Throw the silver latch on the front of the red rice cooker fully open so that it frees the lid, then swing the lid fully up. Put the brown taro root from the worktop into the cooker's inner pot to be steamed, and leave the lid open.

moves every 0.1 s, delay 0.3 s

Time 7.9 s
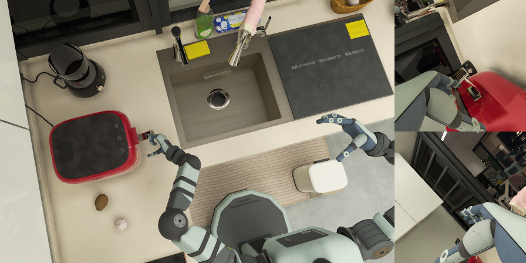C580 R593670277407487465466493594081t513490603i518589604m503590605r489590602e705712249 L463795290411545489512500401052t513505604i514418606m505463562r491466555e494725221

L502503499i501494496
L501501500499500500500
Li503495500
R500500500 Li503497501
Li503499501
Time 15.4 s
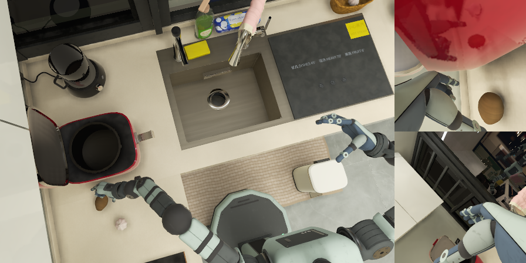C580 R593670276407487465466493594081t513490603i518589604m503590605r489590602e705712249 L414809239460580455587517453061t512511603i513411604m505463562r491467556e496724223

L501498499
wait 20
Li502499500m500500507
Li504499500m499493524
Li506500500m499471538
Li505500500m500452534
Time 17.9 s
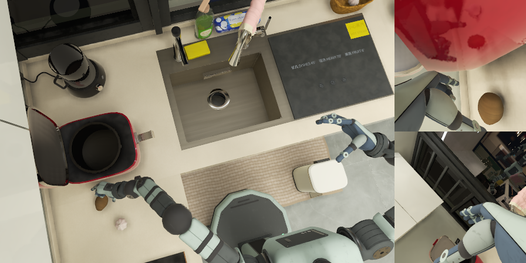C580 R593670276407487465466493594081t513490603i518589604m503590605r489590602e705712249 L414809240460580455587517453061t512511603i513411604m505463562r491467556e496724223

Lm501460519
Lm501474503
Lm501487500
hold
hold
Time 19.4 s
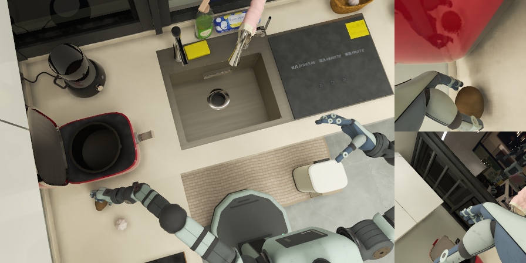C580 R592670276407487465466493594081t513490603i518589604m503590605r489590602e705712249 L409823234459580455586517452067t513499605i520420607m505419605r491467556e493737222

Lt500497500m500505500
Lt500497500m500505500
Lt500497500m500505500
Lt500497500m500505500
Lt500497500m500505500
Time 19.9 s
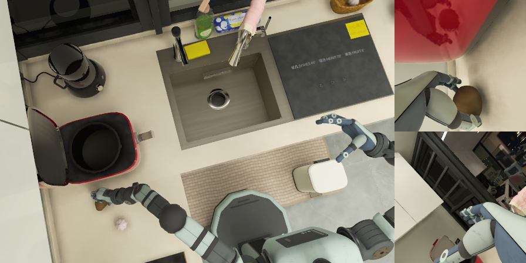C580 R593670276407487465466493594081t513490603i518589604m503590605r489590602e705712249 L409824234459580455586517452063t513495605i520413605m505426605r491467556e493738222

Lt500502500m500501500
Lt500493499i500504501m500504499r500499499
Lt501483498i500509502m500508498r500500497
Lt501476496i500512502m500511497
Lt501479497i500509502r500500497
Lt501480496i500508500m500517496
Lm500519496r500500498
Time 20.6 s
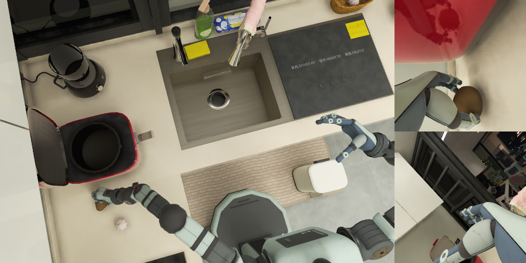C580 R593670276407487465466493594081t513490603i518589604m503590605r489590602e705712249 L409824234459580455586517452054t513491604i520417606m505431605r491466555e493737222

L501497500t500481496r500500498
L501487500501500500500t499481496i500502500m500520496r500500498
L501474501502500499500
L502463505504500497500r500499498
L503456509506501496500
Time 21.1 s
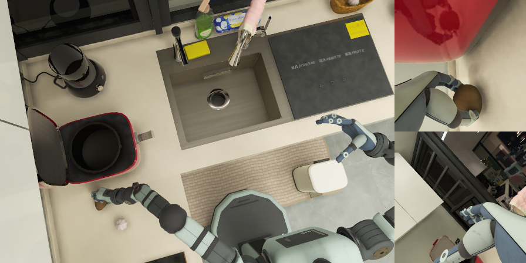C580 R593670276407487465466493594081t513490603i518589604m503590605r489590602e705712249 L409824234459580455586517452045t514487604i520428607m505429605r491466551e493737222

L503451513507501494500
L502450516509500493500r500499498
L502451518510500493500
L502453520510501492500
L502455524510501492500
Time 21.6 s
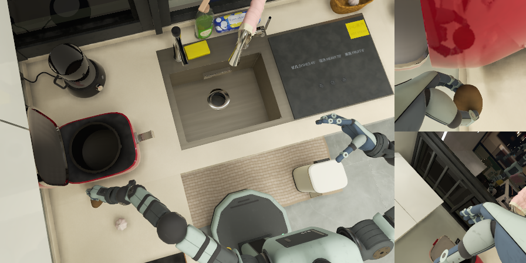C580 R593670276407487465466493594081t513490603i518589604m503590605r489590602e705712249 L410804238464586463587515453045t514487604i520429607m505430606r491465549e493719217

L503459529511501492500
L504468537512501491500
L504480542513500490500t498480496i500501500r500499500
L504494545512500490500
L504506545511500491500
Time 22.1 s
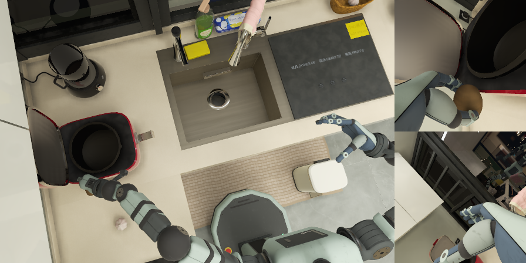C580 R593670276407487465466493594081t513490603i518589604m503590605r489590602e705712249 L411780251478596481588511454045t514487604i520429607m505430606r491465547e495706209

L504518539510500494500
L503525532507500496500
L503525522505500497500
L503523515503500498500
L502516509502500499500
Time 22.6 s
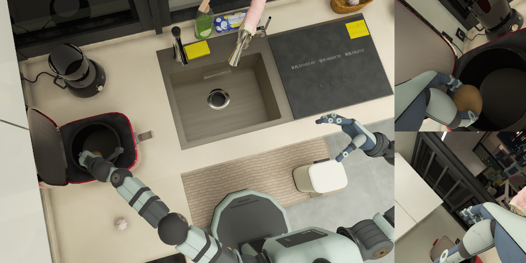C580 R593670277407487465466493594081t513490603i518589604m503590605r489590602e705712249 L414779276495600502589505455045t513487604i520429607m505430606r491464547e494720218

L502510505
L502504502
L502500499501500501500
hold
L503497498
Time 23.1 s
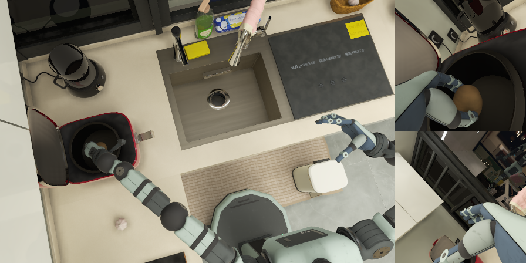C580 R593670276407487465466493594081t513490603i518589604m503590605r489590602e705712249 L415791286499600506589503455045t512487604i520429607m505430606r491464547e494739224

L503498498500500500500
hold
hold
hold
hold
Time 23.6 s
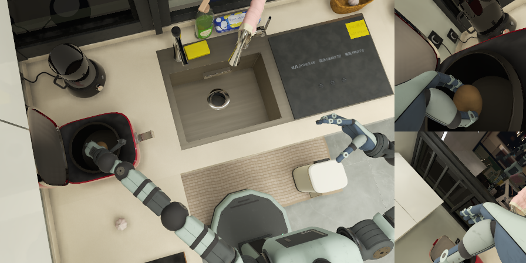C580 R593670276407487465466493594081t513490603i518589604m503590605r489590602e705712249 L415791286499600507589504455045t512487604i520429607m505430606r491464547e494739224

R502502499 L502500498
R502508499e499509501 L502506498e501514501
R501516499e498518501 L503515498e501521501
R501522499e499523502 L502521498e501525501
R501525499e501523501 L502524499t501480496m500519494e500527500
R502523499e500522501 L502523498e500525500
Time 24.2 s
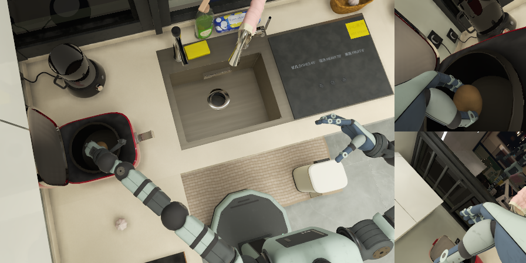C580 R593672276407487465466493594081t513490603i518589604m503590605r489590602e705714249 L415793286499600507589504455045t512487604i520429607m505430606r491464547e494742224

R502520498e499521501 L503519498e500523501
R502520498e499521501 L503518498e501523501
R502518499e498520501 L502516498e500521500
R501511499e497515501 L502510498e500515500
hold
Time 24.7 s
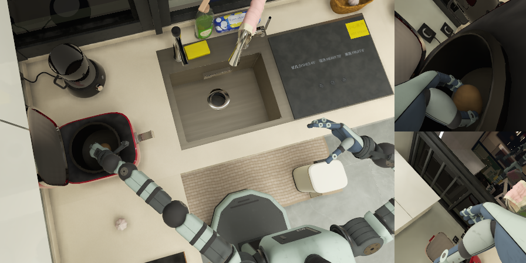C580 R593685277407487465466493594081t513490603i518589604m503590605r489590602e705726249 L415806286499600507589504455045t513487604i520429607m506430606r491464547e494754224

hold
hold
hold
hold
Lt500489499m499511498
